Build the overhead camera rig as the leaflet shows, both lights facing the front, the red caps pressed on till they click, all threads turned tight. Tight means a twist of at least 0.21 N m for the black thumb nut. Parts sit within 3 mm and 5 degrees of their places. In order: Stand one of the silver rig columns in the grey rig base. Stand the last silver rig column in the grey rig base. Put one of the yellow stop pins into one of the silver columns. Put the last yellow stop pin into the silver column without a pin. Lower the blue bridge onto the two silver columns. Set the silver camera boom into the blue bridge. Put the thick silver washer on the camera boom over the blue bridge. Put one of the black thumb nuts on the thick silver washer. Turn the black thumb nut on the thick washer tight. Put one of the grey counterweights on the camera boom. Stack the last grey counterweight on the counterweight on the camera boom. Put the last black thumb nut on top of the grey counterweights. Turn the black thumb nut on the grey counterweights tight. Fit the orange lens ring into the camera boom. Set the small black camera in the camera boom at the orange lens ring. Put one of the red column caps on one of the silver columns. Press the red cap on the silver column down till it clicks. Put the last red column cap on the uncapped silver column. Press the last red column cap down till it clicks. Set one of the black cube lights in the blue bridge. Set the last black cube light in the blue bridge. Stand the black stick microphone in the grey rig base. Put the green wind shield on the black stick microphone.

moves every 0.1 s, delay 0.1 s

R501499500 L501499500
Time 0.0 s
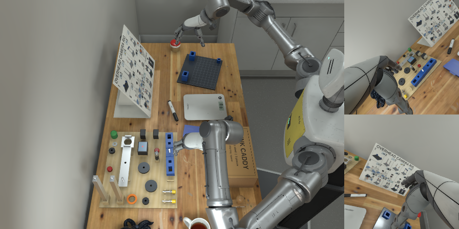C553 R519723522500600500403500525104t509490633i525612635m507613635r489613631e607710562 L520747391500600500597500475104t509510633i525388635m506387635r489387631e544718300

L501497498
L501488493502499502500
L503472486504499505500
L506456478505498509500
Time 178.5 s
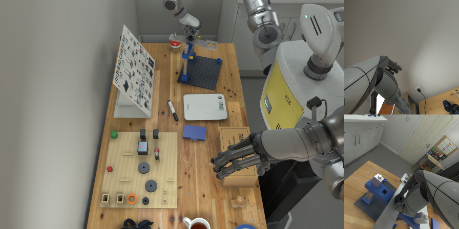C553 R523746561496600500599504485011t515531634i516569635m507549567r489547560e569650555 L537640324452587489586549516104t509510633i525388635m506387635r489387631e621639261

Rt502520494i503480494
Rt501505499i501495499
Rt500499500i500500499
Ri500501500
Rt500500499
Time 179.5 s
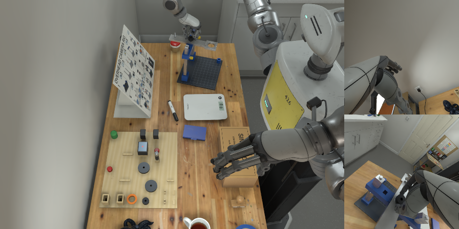C553 R523746561496600500599504485018t515527634i516574635m507548568r489547561e569650555 L537640324452587489586549516104t509510633i525388635m506387635r489387631e621639261

R501499499500494500500m499500507r500499506
R501499499500476500500t500501500m500500502r500500504
R501499499501458500500m500500502r500500503
R501498499501450500500m500500502
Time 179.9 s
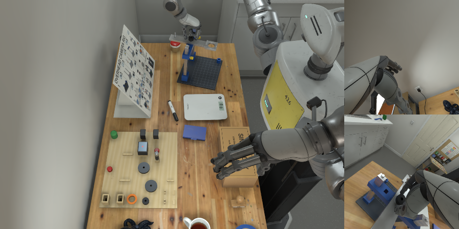C553 R523746561496600499600504500021t514525634i516576635m507547577r489544569e569649555 L537640324452587489586549516104t509510633i525388635m506387635r489387631e621639261

R501498499501449500500
R501498499501450500500m500500502
R501499499502450500500m500500502
R501499499502449500500
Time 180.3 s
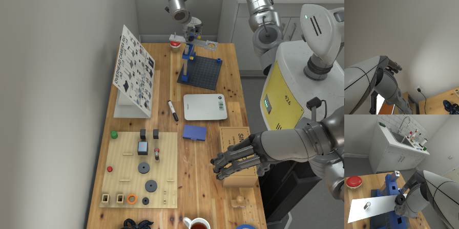C553 R523746561497600497574504567020t514525634i516576635m507547579r489544571e575647556 L537640324452587489586549516104t509510633i525388635m506387635r489387631e621639261

R501499499501449500500e533491500
R501498499501449500500
R501498499501449501500
R502499499501449501500
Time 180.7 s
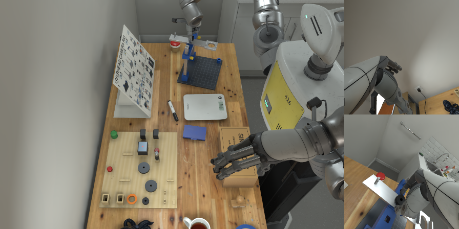C553 R523746561500600497509503600020t514525634i516576635m507547580r489544571e587643555 L537640324452587489586549516104t509510633i525388635m506387635r489387631e621639260

R502499498501449501500e538487491
R502498498501449501500 Le502499501
R502498499500455501500
R502498500500474501500
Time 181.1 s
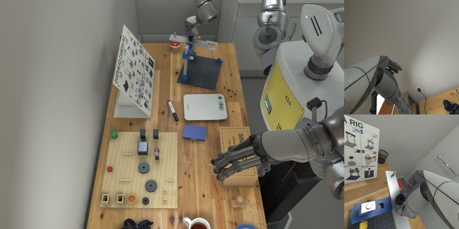C553 R523746560502600500439502579020t514525634i516576635m507547580r489544571e602637552 L537640323452587488586549516104t509510633i525388635m506387635r489387631e622638261

hold
hold
hold
Rt500502500i500498500
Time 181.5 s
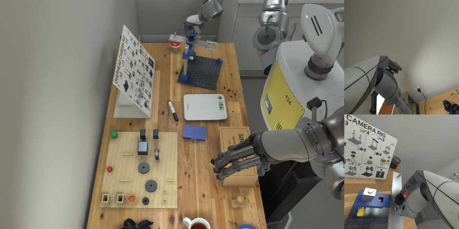C553 R523746560502600500422501563020t514525634i516576635m507547580r489544571e604635550 L537640324452587489586549516104t509510633i525388635m506387635r489387631e621639261

Rt501504500i500496500
Ri500496500
R501499500t501504500i500495500
Rt501503500i500495500
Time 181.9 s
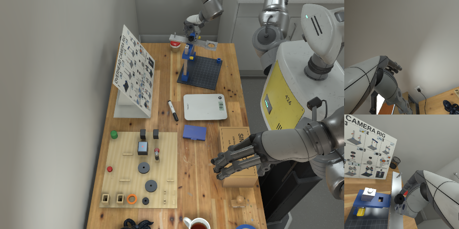C553 R523746560501600500422501563016t515528634i516573635m507547580r489544571e604635550 L537640324452587489586549516104t509510633i525388635m506387635r489387631e621639261

Rt500499500i500499500
Rt500509498i501491498m500500498r500500499
Rt502518495i503483495m500500496r500500497
R502499499500506500500t502523493i503478493
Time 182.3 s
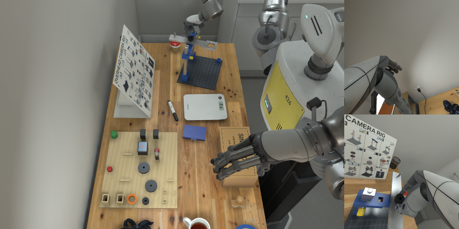C553 R523746560502600500422501563013t515529634i516571635m507547579r489544570e604635550 L537640324452587489586549516104t509510633i525388635m506387635r489387631e621639261

R501499499499524500500t502522493i503478492m500500497r500500497e495511506
R501499499499542500500t502524492i503477491m500500497r500500497
R500499499499550500500t503527491i505475490m500500497r500500497
R500499499500551500500t503530489i505472489m500500497r500500497
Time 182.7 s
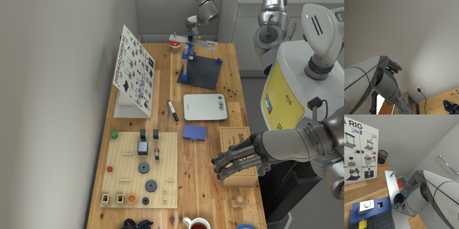C553 R523746560501600498455502589012t515531634i516569635m507547575r489544566e601638552 L537640324452587489586549516104t509510633i525388635m506387635r489387631e621639260

R500499499500551500500t503531489m500500497r500501497
R501499499499551499500t503531488m500500497r500501497
R501499499499551499500t503531489m500500497r500501497
R501499499499551499500t503530488m500500497r500501498
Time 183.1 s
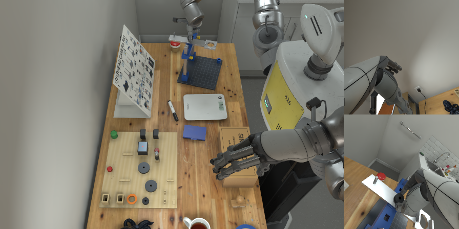C553 R523746560498600496528504596011t515531634i516569635m507547571r489545563e586643555 L537640324452587489586549516104t509510633i525388635m506387635r489387631e620639260

R501499499499551499500t503530489m500501498
R501499500499551500500t503530488i505472488m500501498r500502499
R501499500499551500500t503530489
R501499500498551500500t503530489
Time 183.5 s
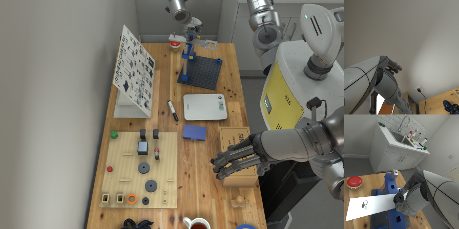C553 R523746560495600498585505552011t515532634i516569635m507548568r489546561e574647556 L537640324452587489586549516104t509510633i525388635m506387635r489387631e620639260

R501499499498551500500t503530489
R502499500499545500500t503530489
R501499500499526500500t503530489
Rt503530489
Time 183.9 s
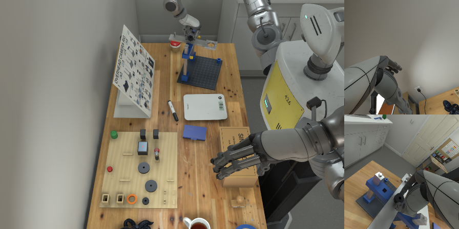C553 R523746560495600500599505487011t515531634i517569635m507548568r489547560e570650556 L537640324452587489586549516104t509510633i525388635m506387635r489387631e621639260

Rt503530489
R502499500t503530489
Rt502520494i503481494
Rt500505499i500495499
Rt500499500i500501500
hold
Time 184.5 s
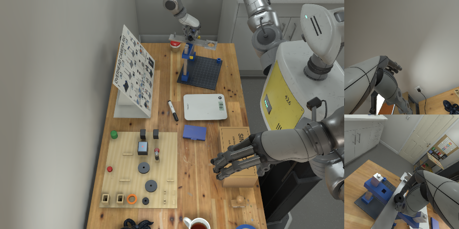C553 R523746560495600499599505485012t515531634i516570635m507548568r489547560e570650556 L537640324452587489586549516104t509510633i525388635m506387635r489387631e621639260

hold
Rt500500499i501500500
Rt499497500i500503500
Rt499492500i500508500m500499505r500498504
Rt498489500i500513500m500499506r500497507
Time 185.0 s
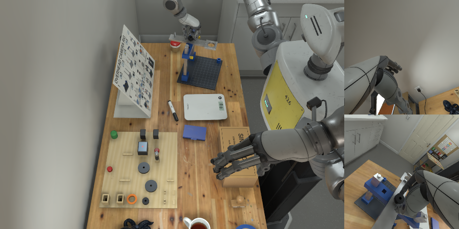C553 R523746560495600499599505485017t515527634i517573635m507548568r489547560e570650556 L537640324452587489586549516104t509510633i525388635m506387635r489387631e621639260

Ri500510500m500500506r500497507
Ri500504500m499500507r500499506
Rt500499500m499500506r500500504
Rm500499505r500500503
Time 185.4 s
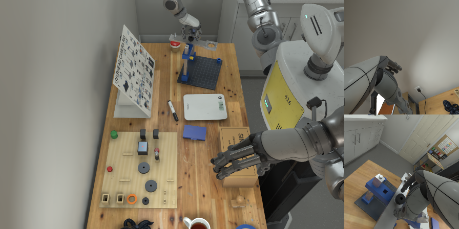C553 R523746560495600499599505485032t513518634i516584635m507547576r489544569e570650556 L537640324452587489586549516104t509510633i525388635m506387635r489387631e621639260

hold
Rm500500501
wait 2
R502498498
R503498498
R503498498
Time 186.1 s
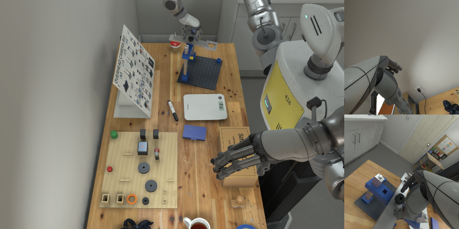C553 R523746560495600499599505485031t513518634i516584635m507547580r489544571e570650556 L537640324452587489586549516104t509510633i525388635m506387635r489387631e621639260

hold
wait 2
Rt501503500i500497500
Rt501504500i500495500
hold
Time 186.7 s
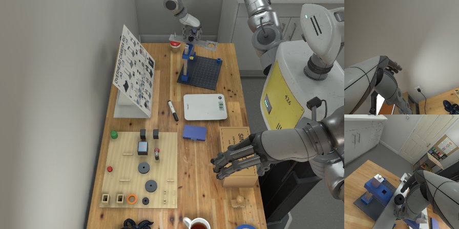C553 R523746560495600499599505485029t513519634i516582635m507547580r489544571e570649556 L537640324452587489586549516104t509510633i525388635m506387635r489387631e621639260

Rt501504500i500495500
hold
Rt501503500
Rt500501500i500497500
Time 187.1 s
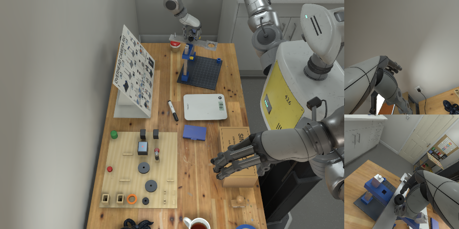C553 R523746560495600499599505485022t514524634i517577635m507547580r489544571e570649556 L537640324452587489586549516104t509510633i525388635m506387635r489387631e621639260

Rt501509499i501490498m500500498r500500498
Rt500501500i499499500m500500501r500500501
Rt500504499i500496499m501500500r500499500
R501499499501489500500t500497501i499505501m500500501r500500501
R501499499501469500500i500503501
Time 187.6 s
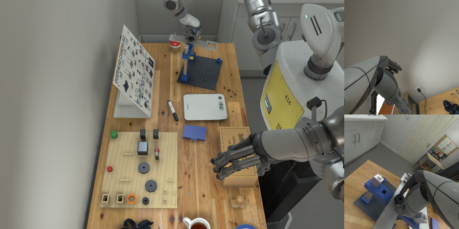C553 R523746560495600499599505485017t515527634i517573635m507547580r489543571e570649556 L537640324452587489586549516104t509510633i525388635m506387635r489387631e621639260

R501499499501455500500
R501498499501450500500i500501500
R501498499502449500500
R501498499502449500500t500501500
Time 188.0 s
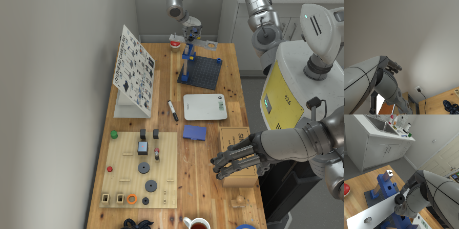C553 R523746560495600497591505541021t514525634i517576636m507547580r489544571e572648555 L537640324452587488586549516104t509510633i525388635m506387635r489387631e621639260

R501499499501450500500
R502499500501450500500
R501499500502449500500e531488498
R501498499502449501500 Le500500500
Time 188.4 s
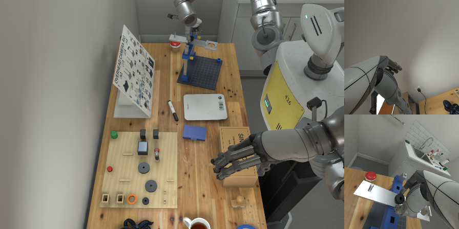C553 R523746560498600496539504592020t514526634i517576636m507547580r489544571e581643555 L537640324452587489586549516104t509510633i525388635m506387635r489387631e621639260

R501498498501449501500
R502498499501450500500
R502499499501450500500e533485491
R502499499500449501500
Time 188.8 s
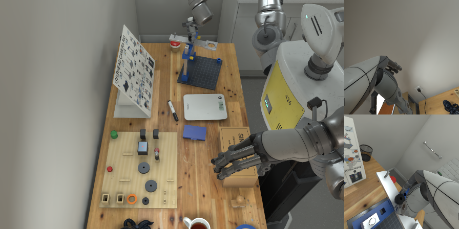C553 R523746560501600498466502594020t514526634i517576636m507547580r489544571e594637553 L537640324452587489586549516104t509510633i525388635m506387635r489387631e621639260

R502498499500460501500
R502498501500480502500
hold
R501499500
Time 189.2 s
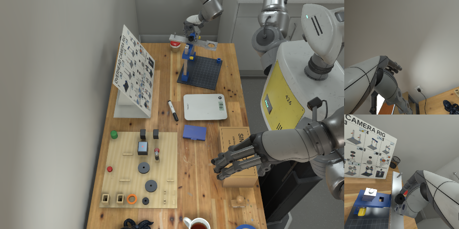C553 R523745560502600500422502563020t514526634i517576636m507547580r489544571e601632550 L537640324452587489586549516104t509510633i525388635m506387635r489387631e620639260

hold
Rt501504500i500496500
Rt501506500i500495500
Ri500495500
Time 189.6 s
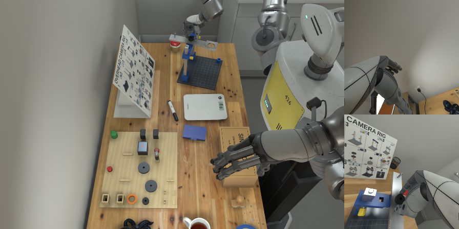C553 R523745560501600499422501563019t515526634i517576636m507547580r489544571e602632549 L537640324452587489586549516104t509510633i525388635m506387635r489387631e620639260

Rt501505500i500495500
Rt500505499i500494499
Rt501517495i502483495m500500498r500500498
Rt503527489i504473489m500500496r500500497
Rt503530488i505470488r500500497
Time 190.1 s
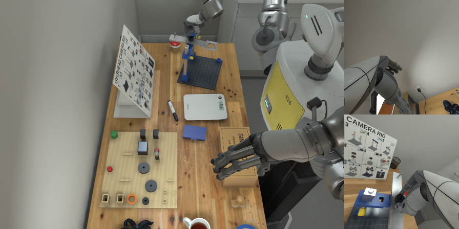C553 R523745560501600499422501563012t515531635i517571636m507547579r489544571e602632549 L537640324452587489586549516104t509510633i525388635m506387635r489387631e620639260

R501499499500511500500t503531488i505469488m500500497r500500497
R501499499499531500500t503531489i504470488m500500497r500500497
R501499499499545500500t503530488m500500497r500500497
R500499499499551499500t503531488m500500497r500500497e472518511
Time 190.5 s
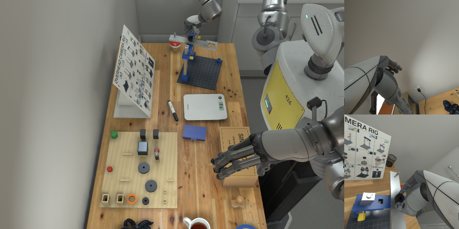C553 R523746560501600498436502577010t516532634i519570636m507547575r489544567e600634551 L537640324452587489586549516104t509510633i525388635m506387635r489387631e620639260

R500499499499551499500t503530488m500500497r500501497
R500499499499551499500t504530488m500500497r500501497
R501500499500551499500t504530488i498470487m500500497
R501499499499551499500t505530488m500501497r500501498
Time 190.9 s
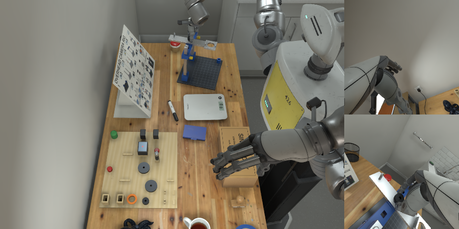C553 R523746560499600496505504600010t516533634i524570636m507547571r489544563e588641554 L537640324452587489586549516104t509510633i525388635m506387635r489387631e621639261

R501499499499551500500
R501499500499552500500
R501499500499552500500t506531488m500501499r500501499
R501499500498551500500
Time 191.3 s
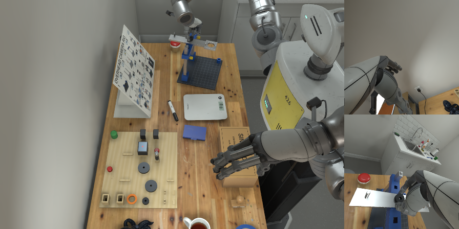C553 R523746560496600497572505570011t516532634i520570636m507548568r489545561e575646555 L537640324452587489586549516104t509510633i525388635m506387635r489387631e621639261

R501499500498551500500
R502499500498551500500
R502499500499540500500
R501499500499520500500
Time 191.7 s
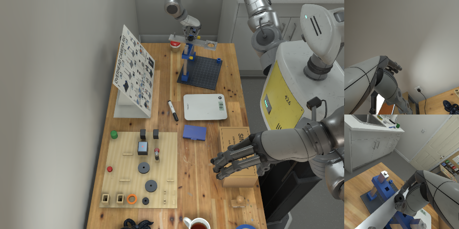C553 R522746560494600499600506502011t516532634i520570636m507549567r489546560e570649556 L537640324452587489586549516104t509510633i525388635m506387635r489387631e621639261

R501499500
hold
hold
Rt504516495i500484495
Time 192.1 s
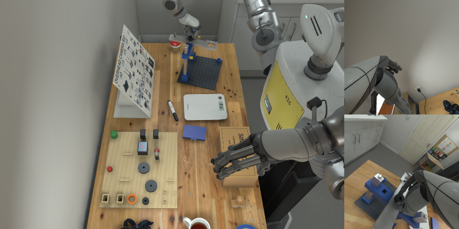C553 R522746560495600499599505485011t516532634i520570636m507549567r489546560e570650556 L537640324452587489586549516104t509510633i525388635m506387635r489387631e621639261

Rt500499500i500499500
Ri500501500
hold
Rt500501500i500501500
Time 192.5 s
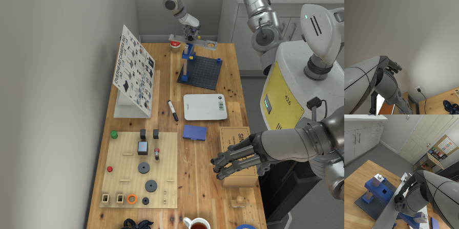C553 R523746560494600499599505485014t515530634i520572636m507549567r489546560e570650556 L537640324452587489586549516104t509510633i525388635m506387635r489387631e621639261

Rt500499500i501501500
Rt499496500i501504500m500500501r500500501
Rt499494499i499505499m500499506r500498505
Rt499496500i497504500r500499506
Ri497501500m500500506r500499506
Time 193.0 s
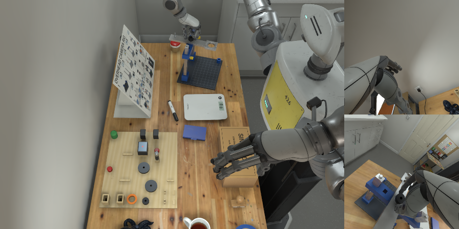C553 R522746560494600499599505485020t514526634i520576635m507548571r489545563e570650556 L537640324452587489586549516104t509510633i525388635m506387635r489387631e621639261

R501499499501489500500i498499500m500500506r500499506
R501499499501469500500t500501500i499498500m500500506
R501499499501455500500i499499500m500499505r500499503
R501498498501450500500m500500502r500500502
